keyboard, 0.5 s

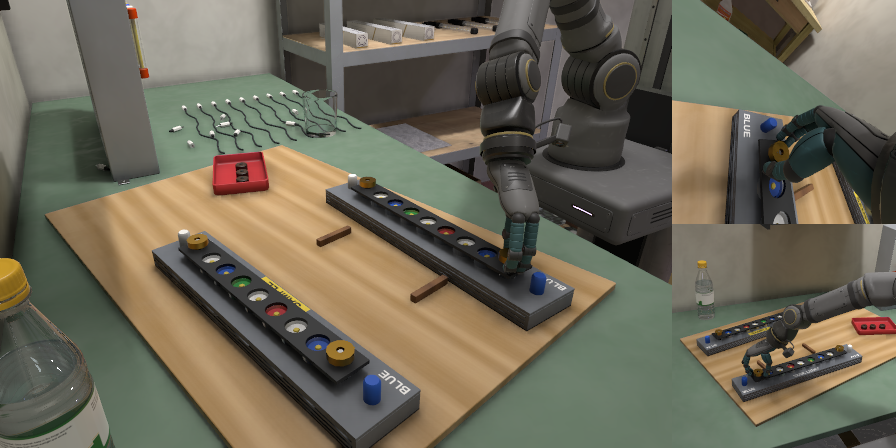R 212 343 548, -1 100 1, -10 1 -100, 33, tips 12 16 105, 18 62 105, 3 62 105. Base. Camera 411, -1 47 88, 100 3 0

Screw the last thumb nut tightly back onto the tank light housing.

> r1 w1 q54
